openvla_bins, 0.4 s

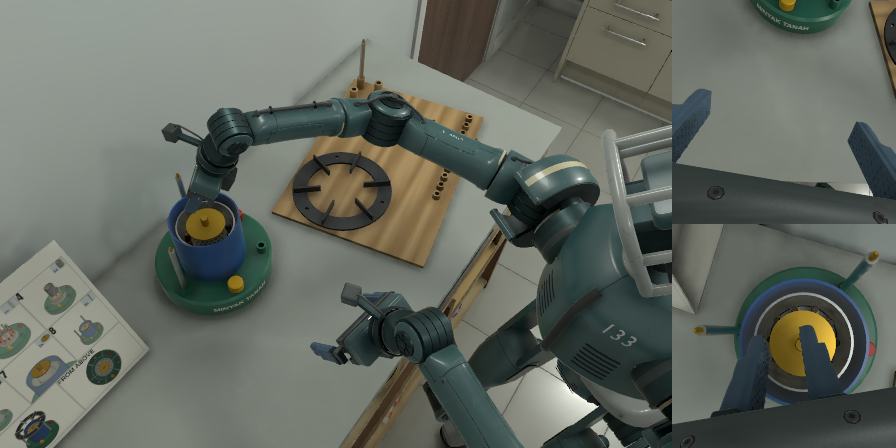R -266 -46 1104, -46 49 74, 9 -80 59, 26. L 13 161 954, -49 8 87, 68 -59 43, 110. Base. Camera 1127, 2 -59 -81

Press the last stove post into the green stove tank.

166 75 173 129 142 151 60 128 128 128 128 128 128 255 128 128 128
